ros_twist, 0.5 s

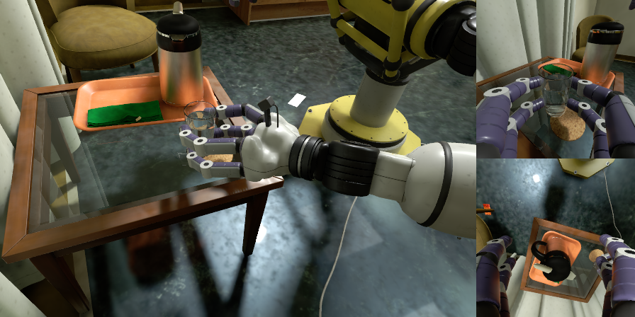R 728 0 717, 0 0 -100, -37 93 0, 202, tips 29 -117 235, 29 116 235, -29 116 235, -29 -116 235. L 846 349 497, 62 -74 -26, -77 -64 -1, 57, tips 29 41 234, 29 -41 234, -29 -38 234, -29 39 234. Camera 965 892 960, -26 -67 -70, -95 30 7

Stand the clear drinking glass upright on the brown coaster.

right_twist: {linear: {x: 0.000, y: 0.000, z: 0.000}, angular: {x: 0.00, y: 0.00, z: 0.00}}
right_gripper: {position: 0.202}
right_thumb: {thumb_x: 0.000, thumb_y: 0.000, thumb_z: 0.000}
right_index: {index_x: 0.000, index_y: 0.000, index_z: 0.000}
right_middle: {middle_x: 0.000, middle_y: 0.000, middle_z: 0.000}
right_ring: {ring_x: 0.000, ring_y: 0.000, ring_z: 0.000}
left_twist: {linear: {x: -0.058, y: -0.017, z: -0.048}, angular: {x: -0.01, y: 0.00, z: -0.02}}
left_gripper: {position: 0.042}
left_thumb: {thumb_x: 0.000, thumb_y: 0.000, thumb_z: 0.000}
left_index: {index_x: 0.000, index_y: 0.000, index_z: 0.000}
left_middle: {middle_x: 0.000, middle_y: 0.000, middle_z: 0.000}
left_ring: {ring_x: 0.000, ring_y: 0.000, ring_z: 0.000}
